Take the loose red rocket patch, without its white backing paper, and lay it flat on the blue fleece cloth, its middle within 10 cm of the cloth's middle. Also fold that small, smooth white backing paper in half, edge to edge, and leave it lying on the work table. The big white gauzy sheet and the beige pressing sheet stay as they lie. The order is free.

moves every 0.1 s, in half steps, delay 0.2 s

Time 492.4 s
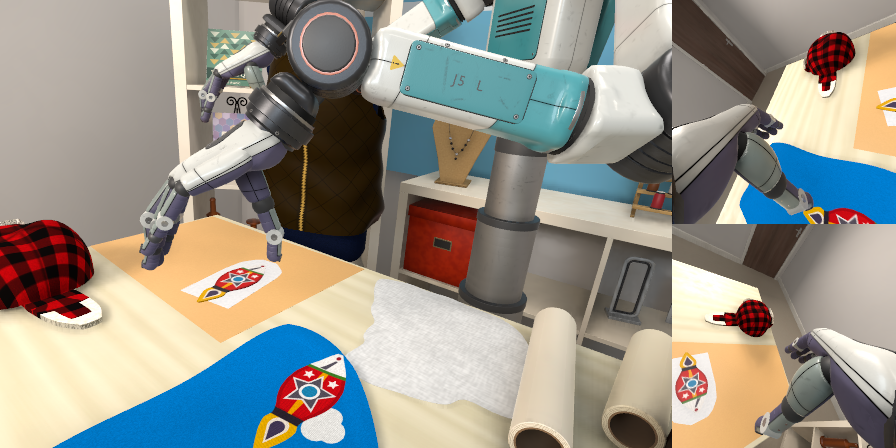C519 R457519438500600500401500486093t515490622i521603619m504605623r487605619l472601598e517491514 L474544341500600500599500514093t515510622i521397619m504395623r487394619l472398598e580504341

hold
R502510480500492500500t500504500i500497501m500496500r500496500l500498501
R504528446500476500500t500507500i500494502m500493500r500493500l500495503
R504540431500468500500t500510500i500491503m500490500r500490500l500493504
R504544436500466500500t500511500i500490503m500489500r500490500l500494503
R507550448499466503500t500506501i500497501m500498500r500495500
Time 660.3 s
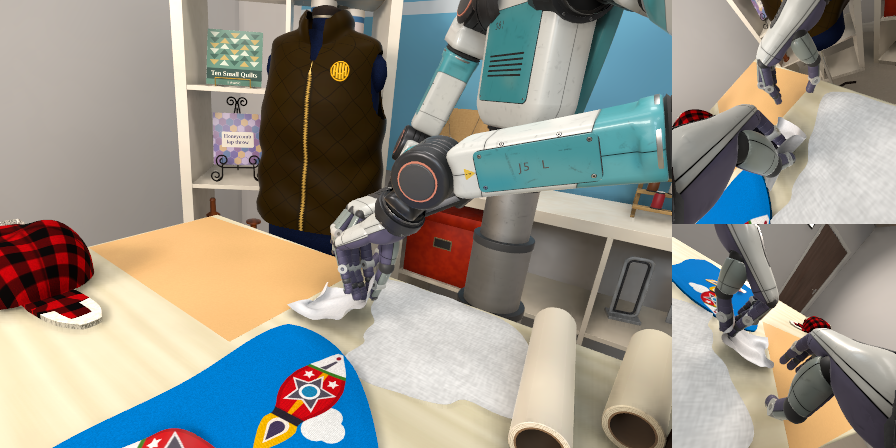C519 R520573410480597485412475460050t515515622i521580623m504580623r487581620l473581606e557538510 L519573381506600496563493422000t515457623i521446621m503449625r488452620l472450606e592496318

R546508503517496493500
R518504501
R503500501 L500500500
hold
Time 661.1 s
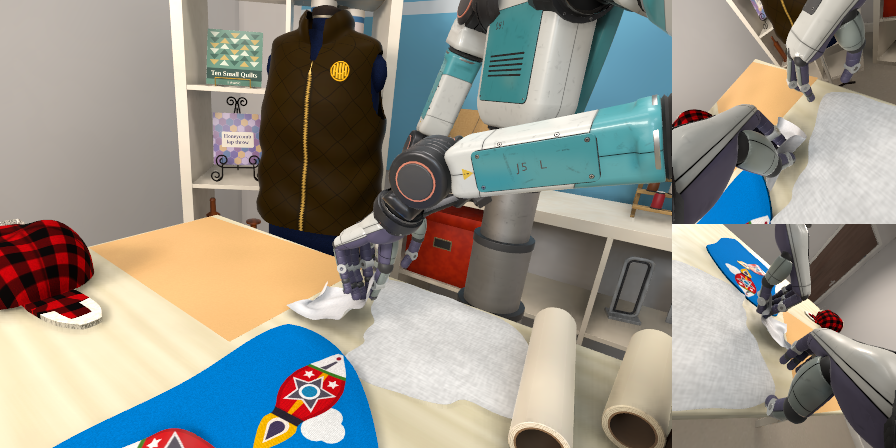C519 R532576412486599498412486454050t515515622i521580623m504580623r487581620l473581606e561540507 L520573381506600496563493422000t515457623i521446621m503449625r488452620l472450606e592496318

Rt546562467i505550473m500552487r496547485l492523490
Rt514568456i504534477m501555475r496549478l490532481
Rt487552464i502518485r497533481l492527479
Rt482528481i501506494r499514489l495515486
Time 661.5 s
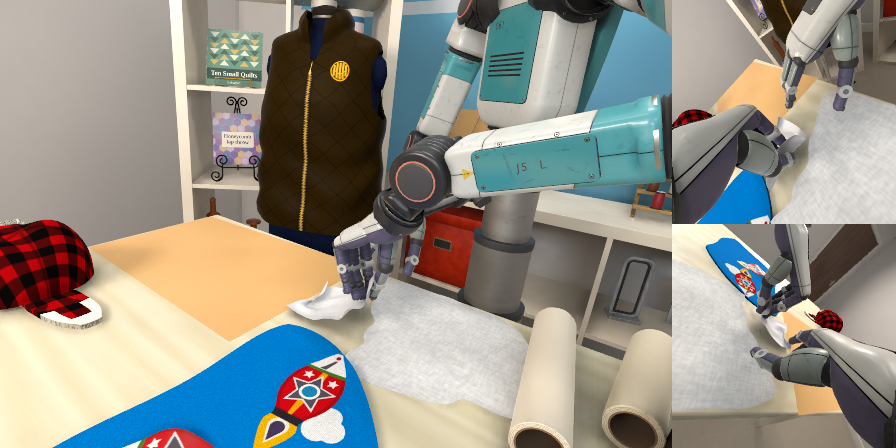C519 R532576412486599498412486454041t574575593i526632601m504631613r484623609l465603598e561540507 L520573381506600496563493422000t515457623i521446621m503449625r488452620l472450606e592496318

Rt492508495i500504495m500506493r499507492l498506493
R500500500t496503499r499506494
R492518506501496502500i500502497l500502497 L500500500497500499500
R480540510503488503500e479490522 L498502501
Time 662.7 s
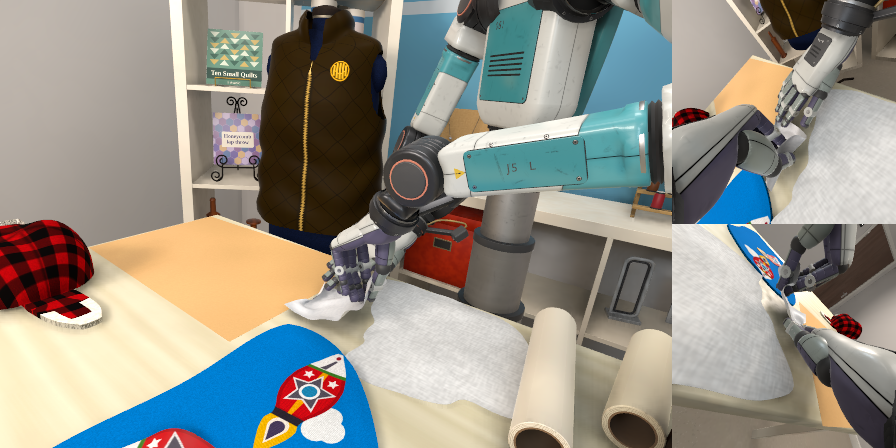C519 R525593412484599499420486442026t556604575i527641592m505650597r482641593l461620581e557538509 L519574381508599493563490423000t515457623i521446621m503449625r488452620l472450606e591498320

hold
R500502500i500499501
Rr500500499
Ri500499500
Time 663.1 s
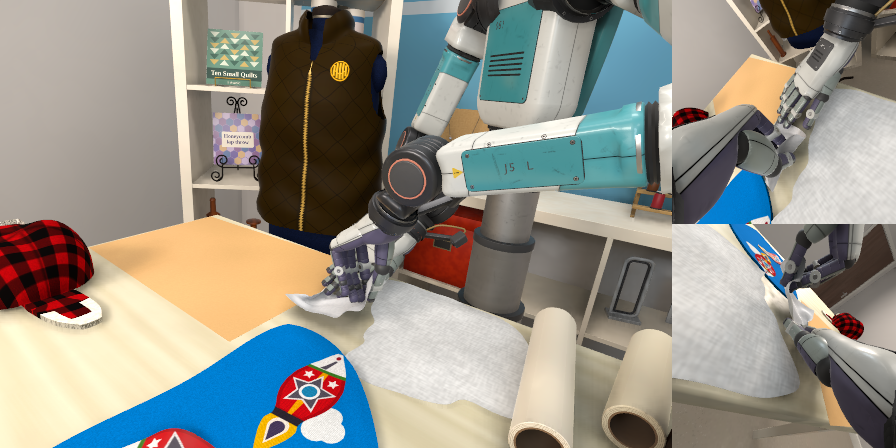C519 R525595412483599499420486442027t556604575i527641591m505650596r482641593l461620581e557538509 L519575381508599492563489423000t515457623i521446621m503449625r488452620l472450606e591498320

Ri500499501r500501499
R503504501m499499501 L501502502499500498500
R506508504 L499506503496500495500
R506508504m499499502 L495506504493500492500
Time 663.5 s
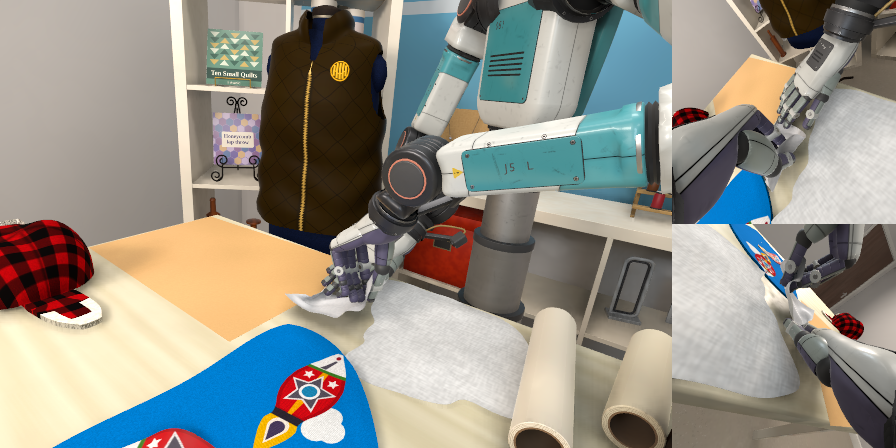C519 R525595412483599499420486442027t555604575i527640592m505651596r482642592l461620581e557538509 L519575381508599492563489423000t515457623i521446621m503449625r488452620l472450606e591498320

Rm500498504 L494504507490498491500
R501504502502500499500 L492502507490496491500
Ri501498503m500496505 L490502508490494491500
Ri501497503m501497504 L489502509491494493500
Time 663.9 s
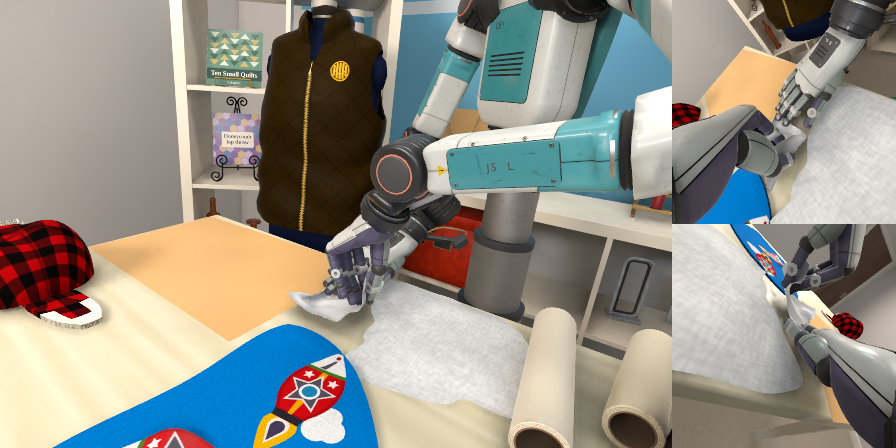C519 R526596412482598498420485442028t555604575i526641591m504652594r482642592l461620581e558538510 L518576382515598486563480425000t515458623i521446621m503450625r488452620l472450606e587502322

Ri501497503 L487500510491496495500
Ri501497503m501496505 L487498510493496494500
L487496510493496494500
Ri501497504 L490498506
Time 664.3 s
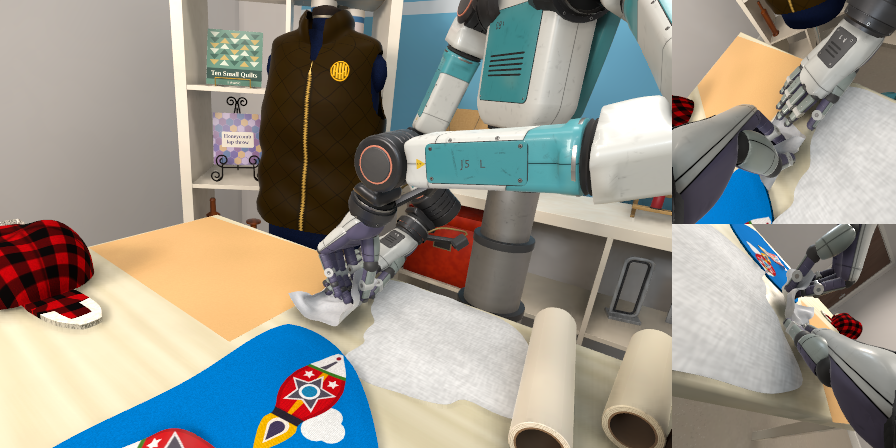C519 R526596412482598498420484443027t555604575i527641591m504652595r482642592l461620581e558538509 L515576384521596480564472429000t515458623i521446621m503450624r488452620l472450606e582505325

Rm501495506 L496498502497498499500
Rm501494506
hold
Rm501494506
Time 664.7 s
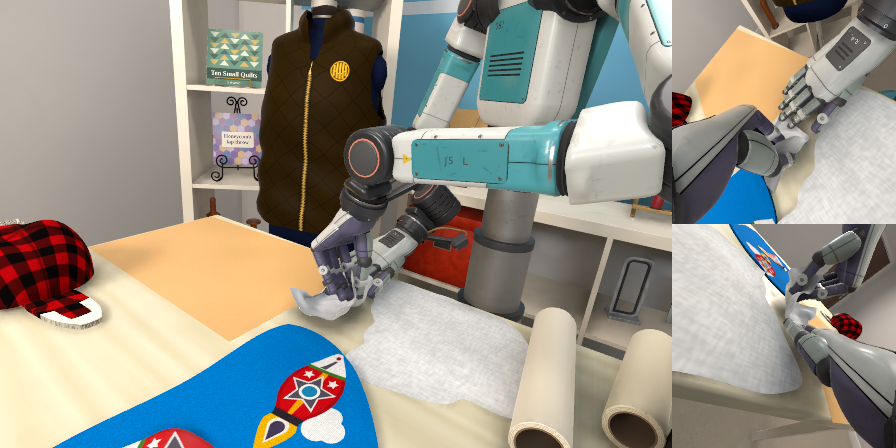C519 R526595412482598498420484443027t555604575i527640592m504651596r482642592l461620581e558538510 L514576384522595478565469431000t515457623i521446621m503450624r488452620l472450606e580507327

hold
hold
Rm502495507 L508500494509500507500
L518502486519500516500
L521500483524500522500
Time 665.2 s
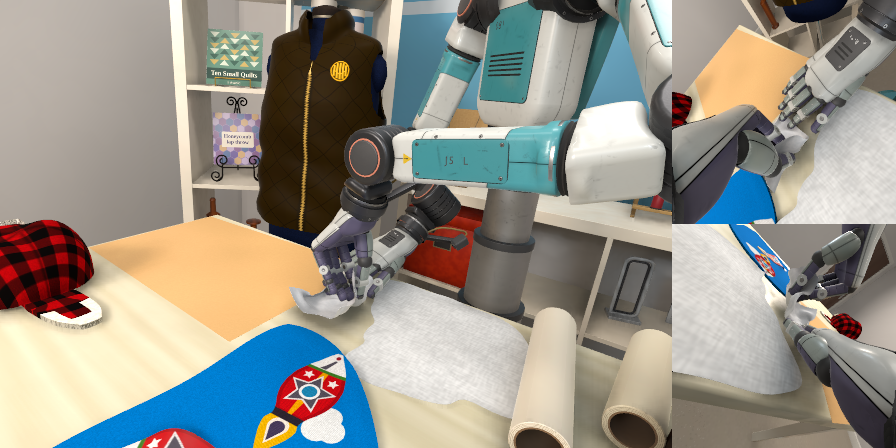C519 R526595412482598498420484443026t555604575i527640592m504650596r482642592l461620581e558538510 L514576384522595479565470430000t515457623i521446621m503450624r488452620l472450606e582506326

L517500484527500524500
Rm501495505 L513502488527498524500
Ri500498502 L510504492525498524500
Rm501495505 L507506495525496524500t500495497i500502499m501501498r500498500l500498501
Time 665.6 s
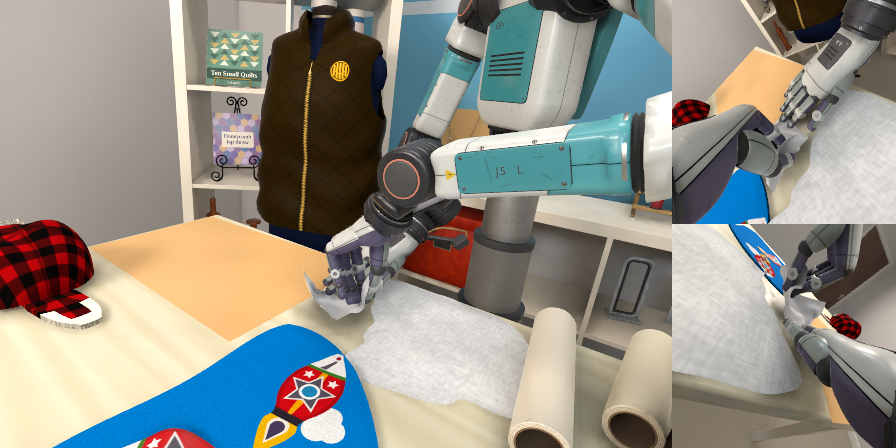C519 R526595412481598498420484443026t555604575i527640593m504650597r482642592l461620581e558538510 L518576382508600495568491427000t515457623i521446621m503450624r488452620l472450606e591499321

Rm501494506 L503510497527494524500t500504499i500496501m500495499r499492500l499491502
Ri500498502 L499510498521492520500t500511499i500490502m500488500r500484500l499484502
L497508497512492513500t500513499i500488502m500487500r500484500l500487501
Rm501494507 L499508503507496508500i500492501m500488499l501490500
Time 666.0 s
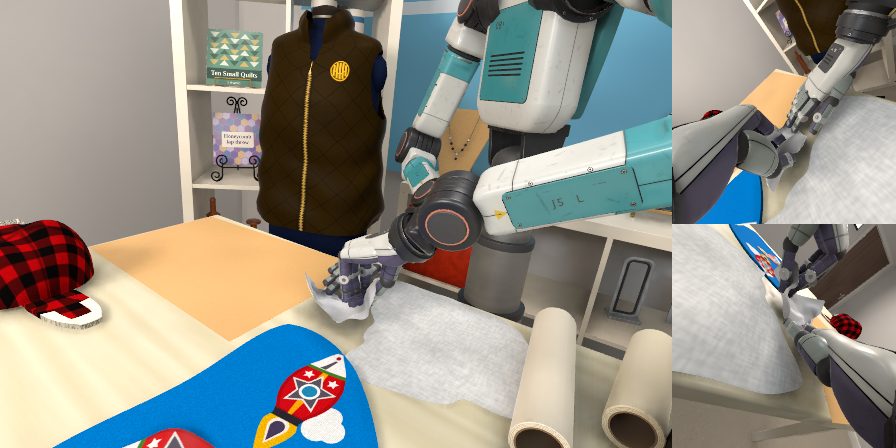C519 R526595412482598498420484443026t555604575i527640592m505650596r482642592l461620581e558538510 L518578381487598516569520431000t515459622i521444621m504447623r487447620l471445607e598494318

Ri500499502 L497506503506496508500m500494499l502496500
L498502501l501497500
L499500498501498502500
Rm501493507 Ll500499500
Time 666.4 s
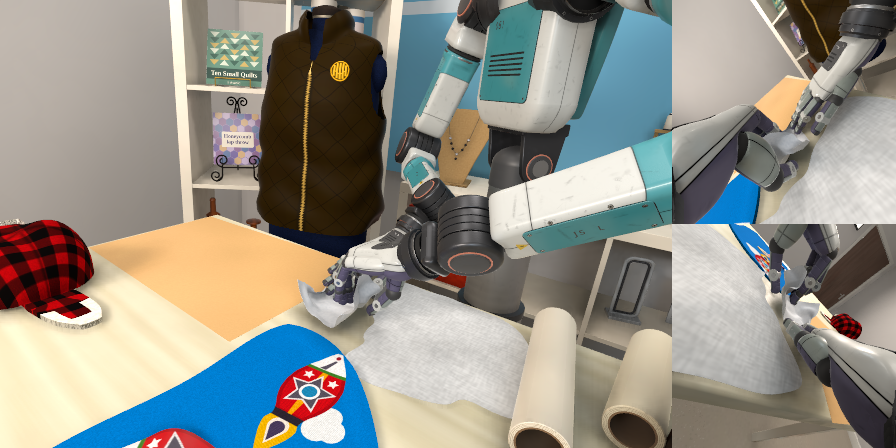C519 R526595412481598498420484442026t555604575i527640593m505650596r482642592l461620581e558538510 L517579382480596521570529435021t515471622i521434623m504434623r487434620l472433608e599495318

Ri499499502m501493508 Ll499498500
Ri499499501
L501502502498500496500
L499506503494500492500e479492496
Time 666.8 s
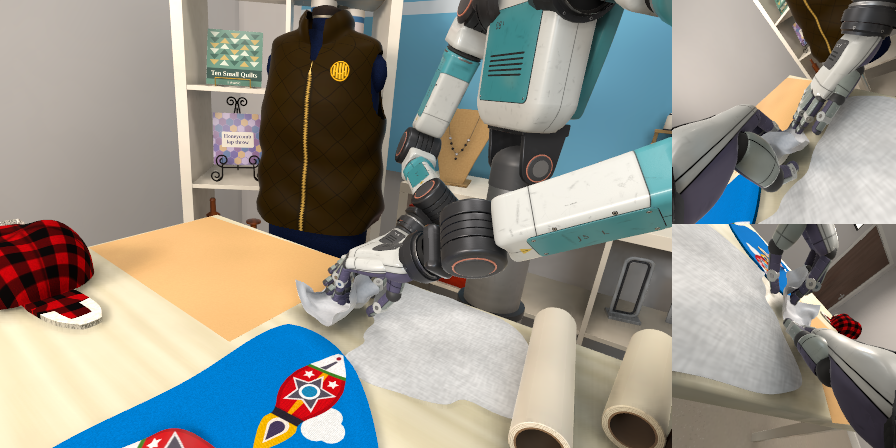C519 R526595412481598498420484442026t555604575i527640593m504650596r482642592l461620581e558538510 L517579382479596521571529436022t515471622i521434623m504434623r487434620l472430608e599495318

L496508502491498489500
L496508500488496487500e499514507
Ri499499500 L496508500485496485500e501524513
Ri499499500 L490506502484496481500m500501500r500503499l501496500
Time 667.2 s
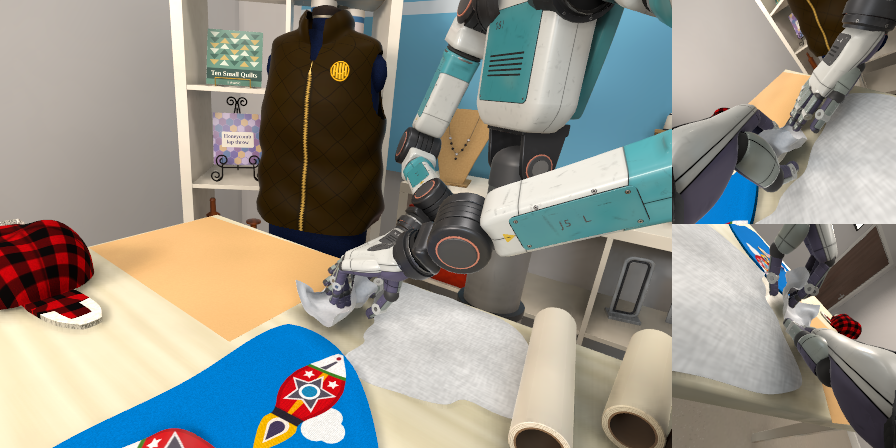C519 R526595412481598498420484442026t555604575i527640593m504650597r482642592l461620581e558538510 L517581382487598515574519435022t515471622i521434623m504434623r487434620l472430608e597496319

L491506504483496479500t500496500i500504500m500505500r500506499l501499500
Ri500499499 L489502505481498480500r500506500l501500500
L489500505482500482500t500496500i500504499m500505500r500505500
Ri500499501m501492508 L490500506484500483500t500496500i500505499m500505500r500504500l500501500
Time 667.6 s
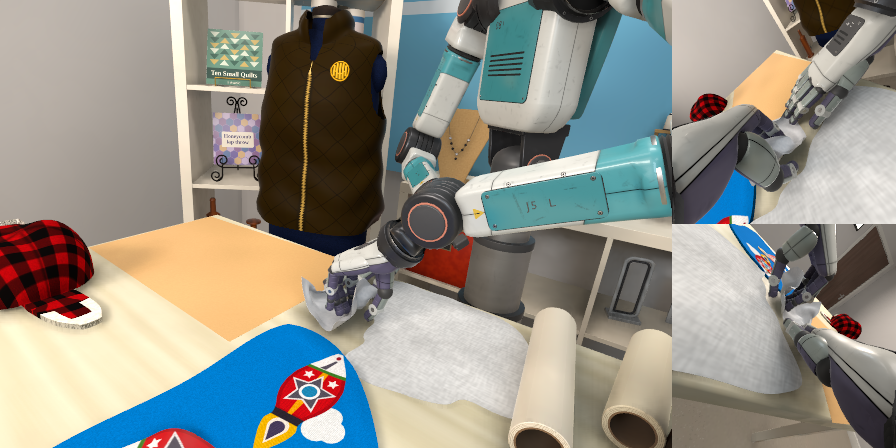C519 R526595412481598498420484442026t555604575i526639592m504650596r482642592l461620581e558538510 L516582382502600501577500436016t515469622i521437623m504438623r487439619l473428608e594502322

Ri500499502 L492498507487500484500t500496500m500505500r500503500
L492498507487500484500t500496500i500501500l500496500
Rm501492509 L494500507485502485500t500496500i500501500
Ri501500501 L493500505485502485500
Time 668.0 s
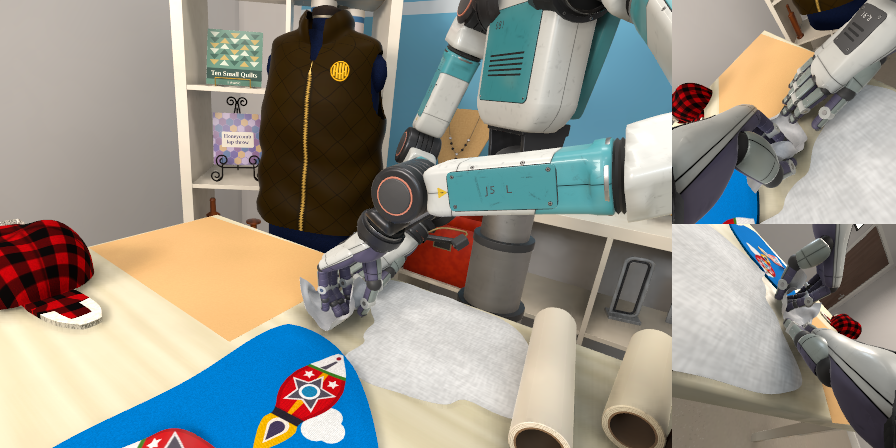C519 R526595412481598498420484442025t555604575i526639593m504650596r482642592l461620581e558538510 L514582383515598491576483437008t515465622i521441622m504443623r487442619l473429608e588507326

Ri501501500 L495500504486500482500
Ri501501499 L495500504486500482500t500501500i500499500r500501500l500499500
L495500504484500483500t500497499i500501500m500502500r500504500
L495500504485500485500r500505500
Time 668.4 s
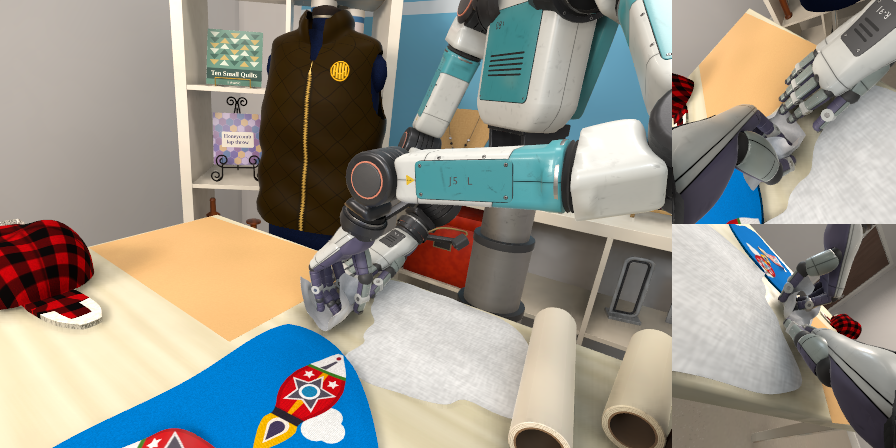C519 R526595412481598498420484442026t555604575i527640593m504650597r482642592l461620581e558538510 L514582383527594480572466439005t515462622i521441622m504444623r488443619l473425608e580510329

L497500503491500489500
Li500501500
Rm501492509 Lm501502499r500502500
Lt500499500i500501500
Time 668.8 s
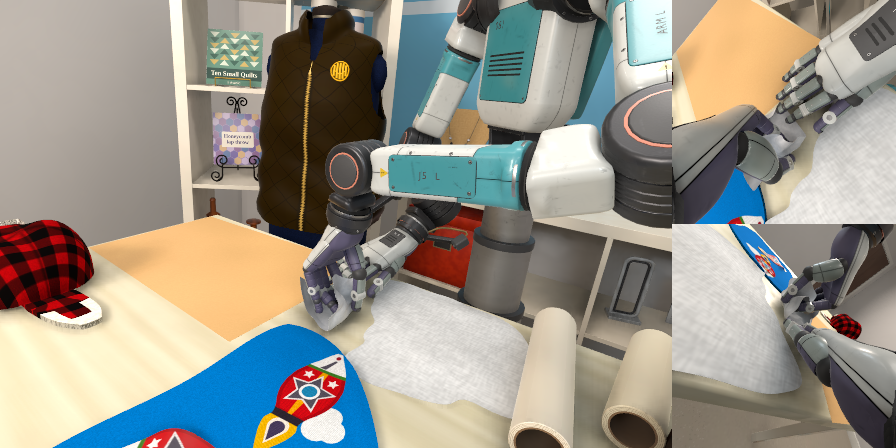C519 R526595412481598498420484442026t555604575i527640592m505650597r482642592l461620581e558538510 L513582384535590473568456442001t515460621i521442622m504444623r488447620l472425608e575512333

L500500500501500502500
L500498500506498510500m500501499r500499500l500502500
L498494501515496520500t500501500m500499499r500495500l500506501
L497492499519496525500t500506501i500496501m500494500r500493500l500508500
Rm501491509 L499490498522498528500t500503501i500499500m500497500l500512500
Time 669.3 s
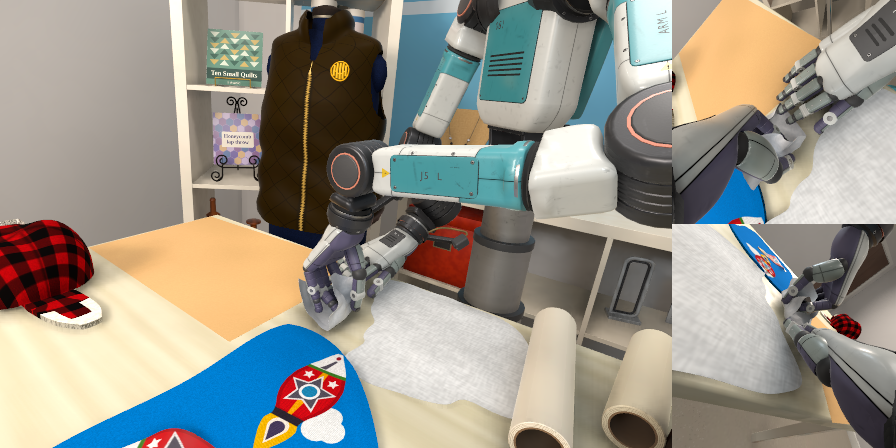C519 R526595412481598498420483442026t555604575i527640592m505650597r482642592l461620581e558538510 L513582384531592477571462441000t515459621i521443622m504445623r488448620l472426608e579511330

L502488499525500529500t500505501i500496501m500495501r500494500l500506500
L502486499524500527500t500502500i500499500m500498500r500497500l500504500
L502488499521500526500t500505500i500496501m500495500r500495500l501497500
L500490500521500526500t500502500i500499500m500499500r500498500l500499500
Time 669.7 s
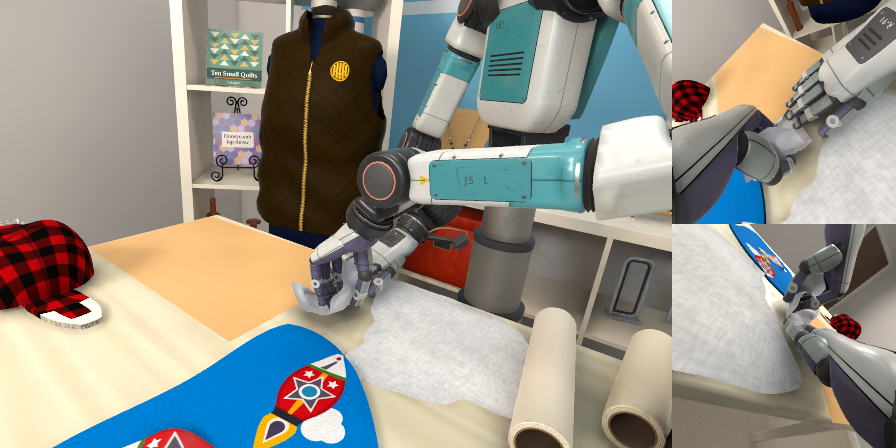C519 R526595412481598498420483442026t555604575i527640592m504650597r482642592l461620581e558538510 L512580384511599493577488438008t515464622i521440622m504441623r488440620l472437608e589506325

L500488500520500522500t500504500i500496501m500496500r500496500l500496500
L500490500516500519500t500501500i500498500m500499500r500499500l500499500
L499492503513500516500t500504500i500496500m500496500r500496500l500496500
L495494504510500513500t500501500i500499500m500499500r500499500l501500500
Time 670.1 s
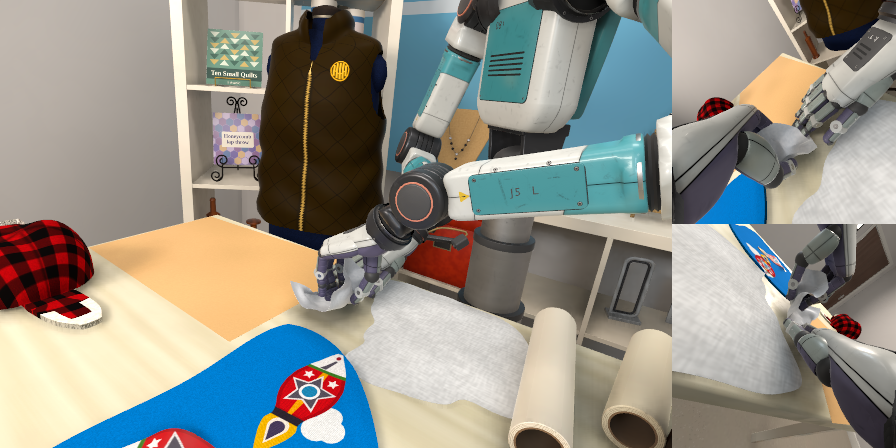C519 R526595412481598498420484442026t555604575i527640592m504650597r482642592l461620581e558538510 L511577385492599508577511438016t515468622i521437623m504437623r487437620l472434608e596502322

L495496504507500508500t500504500i500497500m500496500r500496500l500497500
L494494502507500506500t500501500i500499500m500499500r500499500l500499500
L494494502505500507500t500504500i500496500m500496500r500496500l500495500
L495496504504500505500t500501500i500499500m500499500r500499500l500499500
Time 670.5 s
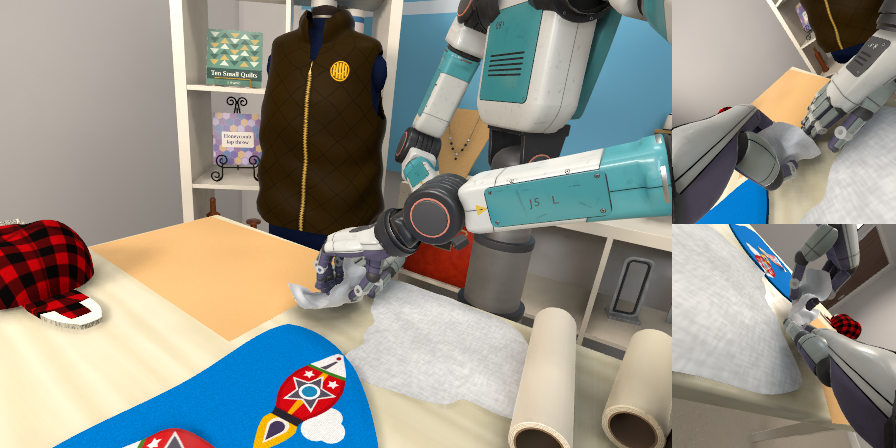C519 R526595412481598498420484442026t555604575i527640592m504650597r482642592l461620581e558538510 L510576386484597515576522439021t515471622i521434623m504434623r487434620l472432608e597501321

L494498507t500504500i500496500m500496500r500496500l500496500
L492498507t500501500i500499500m500499500r500499500l500499500
L492498507t500504500i500496500m500496500r500496500l500496500
L492498507t500507500i500494500m500494500r500494500l500494499
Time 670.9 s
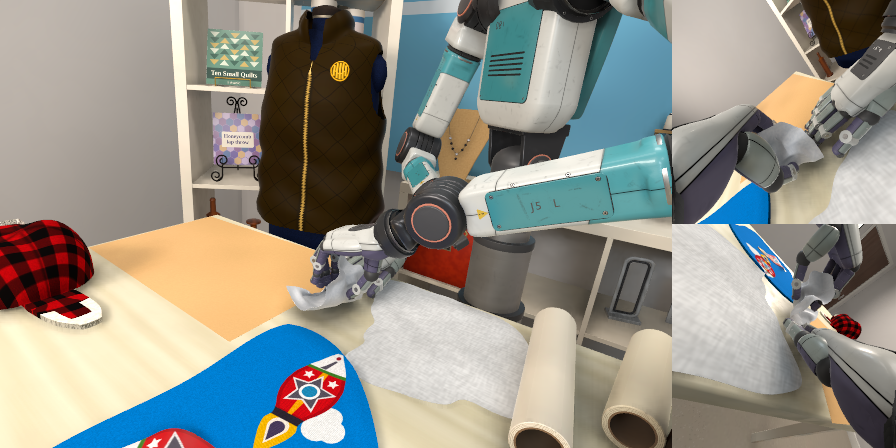C519 R526595412481598498420484442026t555604575i527640592m504650597r482642592l461620581e558538510 L509575387481597518575526439027t515474622i521431623m504431623r487430620l472429608e596501322

Rm501492510 L495498504t500510500i500491500m500491500r500491500l500491499
Lt500511500i500489500m500489500r500489500l500491498
Lt500509500i500491500m500491500r500491500l500492498
Rm501489511
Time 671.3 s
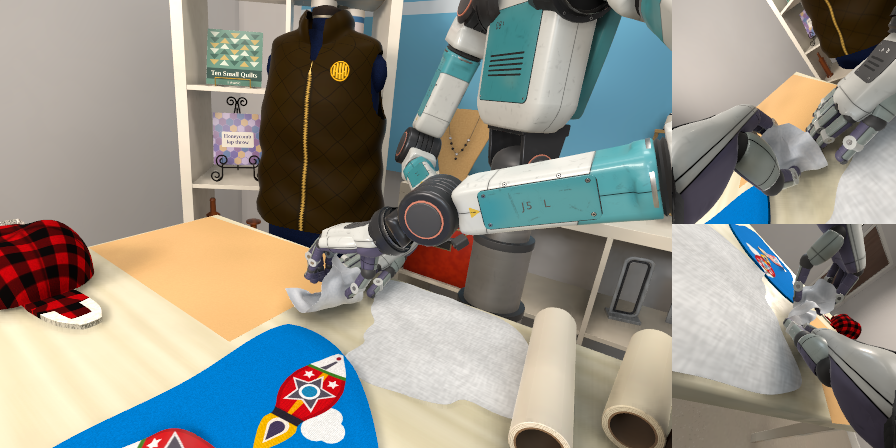C519 R526595412481598498420483442026t555604575i527640592m504650597r482642592l461620581e558538510 L508575388481597518575526439039t515480622i521425623m504425623r487425620l472423607e595502322

Rm501489511 Ll500497499
Rm501492508
hold
L500498500t500499500i500502500m500501500l500501500
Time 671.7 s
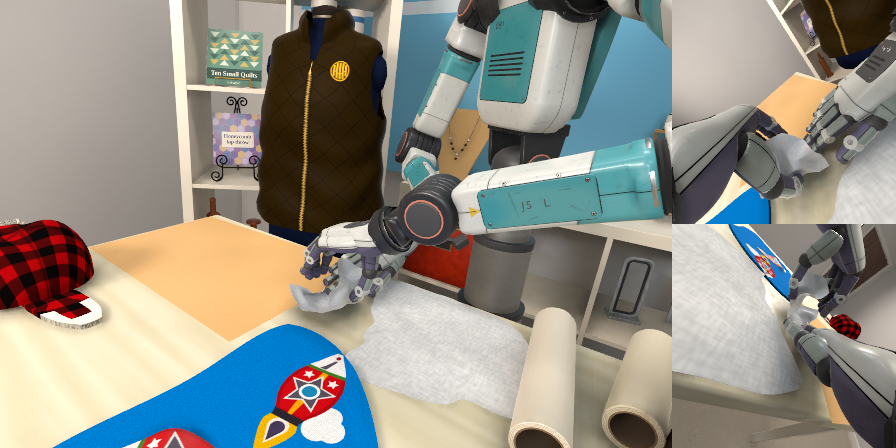C519 R526595412481598498420483442026t555604575i527640592m504649598r482642592l461620581e558538510 L508575388481597518575526439057t515488622i521416623m504416623r487416620l472415605e595502322

Rm501492508 L507480495500498500500t501497500r500502500l500502501
L516456487498496501500t501496500i500503500r500507500l500506501
L518440482497496497500t500498500i500503500m500502500r500502500l500499500
L517436482494496492500t500496500i500506500m500505500r500503500l500501500
